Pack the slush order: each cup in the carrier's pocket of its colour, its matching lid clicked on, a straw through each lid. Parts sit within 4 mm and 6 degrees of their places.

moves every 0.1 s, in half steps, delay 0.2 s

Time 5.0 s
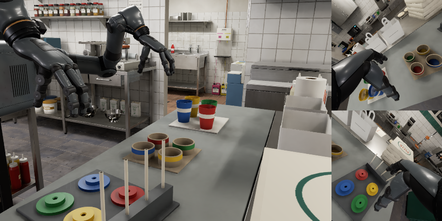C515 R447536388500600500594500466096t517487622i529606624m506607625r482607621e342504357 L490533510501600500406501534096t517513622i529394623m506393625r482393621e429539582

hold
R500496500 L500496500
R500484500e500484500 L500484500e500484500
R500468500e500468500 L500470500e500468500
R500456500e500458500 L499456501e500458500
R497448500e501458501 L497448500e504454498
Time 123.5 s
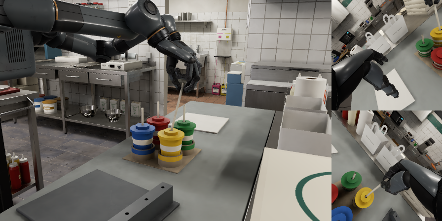C515 R511537448501600500599499489005t525543621i525561624m506567624r487540567e410490399 L519538529500600500413500550092t517508623i529399625m506399625r487460566e425521582

R465552503497500476500e478534462 Le500504500
R480558501499500486500e486534480
R494562500e494534495
R501558501e502530504
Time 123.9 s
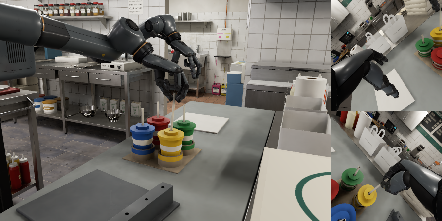C515 R504546448517598497598483489005t525543621i525561624m506567624r487540567e405494389 L519538529500600500413500550092t517508623i529399625m506399625r487460566e425521582

R501548501e500528506
R499532501e502516504
R497518500
hold
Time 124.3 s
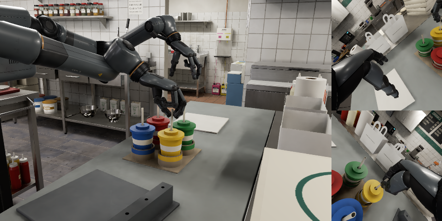C515 R504558449519598497598481489005t525543621i525561624m506567624r487540567e405501389 L519538529500600500413500550092t517508623i529399625m506399625r487460566e425522582

R501502499
hold
hold
Rt501503500i500495499
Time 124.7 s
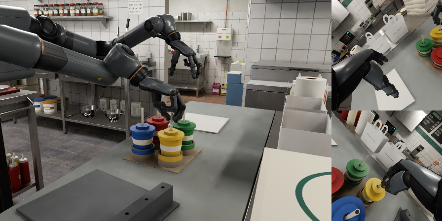C515 R504560449519598497598481489004t525544621i525562624m506567624r487540567e405502390 L519538529500600500413500550092t517508623i529399625m506399625r487460566e425522582

Rt500501500i500498500
Rt500499500i500501500m500501500
Rm500502500
R501500499t500498500i500502500m500503500
Rt500497500i500502500m500503500
Rt499491501i501506500m500506500
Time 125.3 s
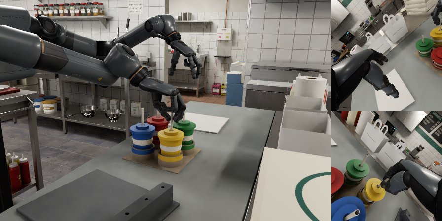C515 R504560449519598497598481489006t525543621i525563624m506568624r487540567e405502390 L519538529500600500413500550092t517508623i529399625m506399625r487460566e425522582

Rt496481502i501511500m500510500
Rt494482502i501509500m500507500
Rt494486501m500502500
Rm500498500
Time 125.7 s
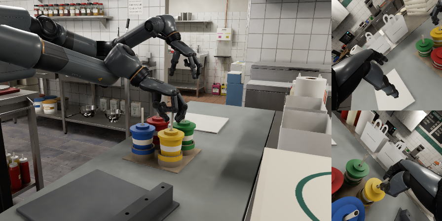C515 R504560448519598497598481489022t524534622i526570624m506575624r487540567e405502390 L519538529500600500414500550092t517508623i529399625m506399625r487460566e425522582

Rt498496500m500497500
hold
Rt499499500
hold
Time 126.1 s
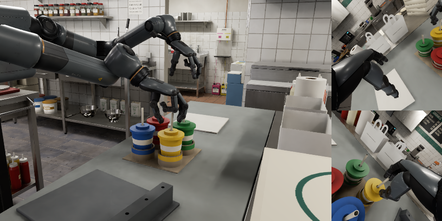C515 R504560448519598497598481489039t518519623i526575624m506576624r487540567e405502390 L519538529500600500414500550092t517508623i529399625m506399625r487460566e425522582

hold
R499496499
R497484500
R499470501
R497452500
R489440498500498503500
R467432495502500510500e487454478
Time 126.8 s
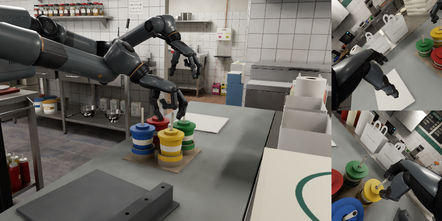C515 R504557448519598497598481489039t517519623i526575624m506575624r487540567e405500389 L519538529500600500413500550092t517508623i529399625m506399625r487460566e425522582

R444426493502500515500e478444470
R423438490502500515500e471454463
R411452488501500517500e462464455
R416460489502500515500e464466462
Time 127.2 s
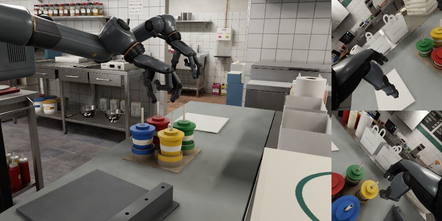C515 R497542448513599499599487489040t517519623i526575624m506575624r487540567e402491385 L519538529500600500413500550092t517508623i529399625m506399625r487460566e425521582

R426474490501500514500
R446484495501500511500
R466490496
R483496498
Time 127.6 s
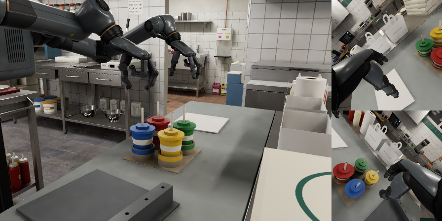C515 R479534445503600500599497489040t517519623i526575624m506575624r487540567e394485376 L519538529500600500414500550092t517508623i529399625m506399625r487460566e425521582

R493500499500500503500
R499500499
hold
hold
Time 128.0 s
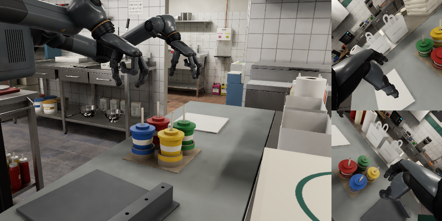C515 R474533445500600500599500489040t517519623i526575624m506575624r487540567e392484374 L519538529500600500414500550092t517508623i529399625m506399625r487460566e425521582

hold
hold
hold
hold
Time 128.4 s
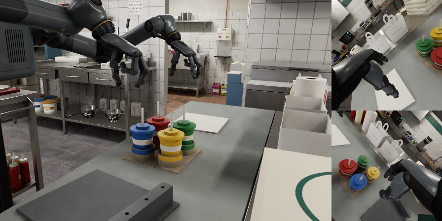C515 R474533445500600500599500489040t517519623i526575624m506575624r487540567e392483374 L519538529500600500413500550092t517508623i529399625m506399625r487460566e425521582

hold
hold
hold
hold
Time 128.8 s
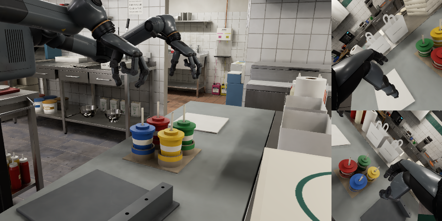C515 R474533445500600500599500489040t517519623i526575624m506575624r487540567e392483375 L519538529500600500413500550092t517508623i529399625m506399625r487460566e425521582

done
